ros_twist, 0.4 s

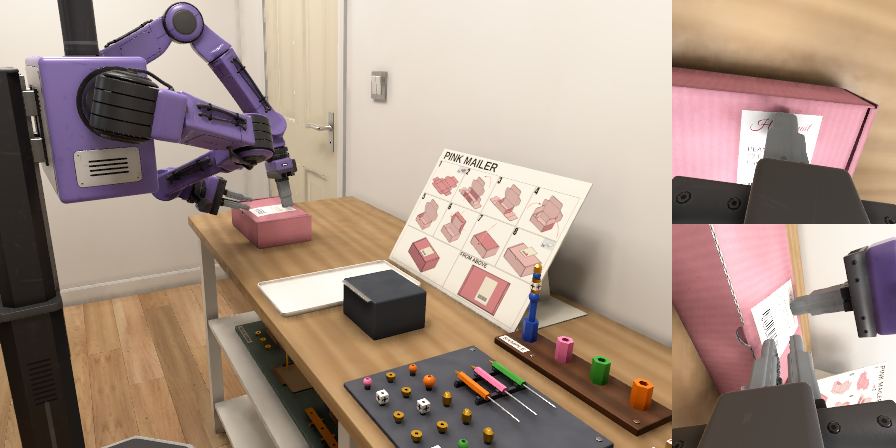R 422 133 103, 94 -9 -34, 34 -3 94, 12. L 542 124 88, 12 -19 -97, -12 -98 17, 0. Base. Camera -116 -1159 474, 51 80 -30, 84 -54 0

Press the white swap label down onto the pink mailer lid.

right_twist: {linear: {x: -0.041, y: -0.138, z: 0.048}, angular: {x: 0.00, y: 0.00, z: 0.00}}
right_gripper: {position: 0.012}
left_twist: {linear: {x: -0.077, y: 0.008, z: 0.027}, angular: {x: 0.00, y: 0.00, z: 0.00}}
left_gripper: {position: 0.000}
cmd_vel: {linear: {x: 0.000, y: 0.000}, angular: {z: 0.000}}
